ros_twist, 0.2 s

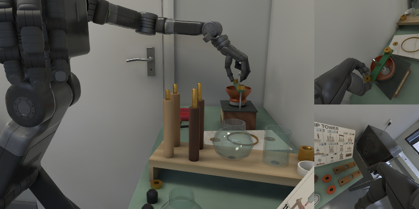R 288 -500 348, 0 0 -100, 50 -87 0, 96, tips 15 -12 123, 21 106 124, 4 106 125, -13 107 122, -28 104 102. L 586 341 185, 4 2 -100, -92 40 -3, 16, tips 15 -31 124, 24 -61 125, 6 -63 125, -10 -42 56, -22 -41 51. Base. Camera 440 -759 377, -15 95 -26, 99 15 -3

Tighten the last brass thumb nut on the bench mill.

right_twist: {linear: {x: 0.001, y: -0.002, z: -0.001}, angular: {x: 0.00, y: 0.00, z: 0.00}}
right_gripper: {position: 0.096}
right_thumb: {thumb_x: 0.000, thumb_y: 0.000, thumb_z: 0.000}
right_index: {index_x: 0.000, index_y: 0.000, index_z: 0.000}
right_middle: {middle_x: 0.000, middle_y: 0.000, middle_z: 0.000}
right_ring: {ring_x: 0.000, ring_y: 0.000, ring_z: 0.000}
right_little: {little_x: 0.000, little_y: 0.000, little_z: 0.000}
left_twist: {linear: {x: 0.001, y: 0.005, z: 0.001}, angular: {x: -0.03, y: 0.02, z: -1.34}}
left_gripper: {position: 0.001}
left_thumb: {thumb_x: 0.000, thumb_y: 0.000, thumb_z: 0.000}
left_index: {index_x: -0.001, index_y: -0.008, index_z: 0.004}
left_middle: {middle_x: 0.000, middle_y: 0.000, middle_z: 0.000}
left_ring: {ring_x: 0.002, ring_y: -0.008, ring_z: -0.004}
left_little: {little_x: 0.000, little_y: 0.000, little_z: 0.000}
cmd_vel: {linear: {x: 0.000, y: 0.000}, angular: {z: 0.00}}
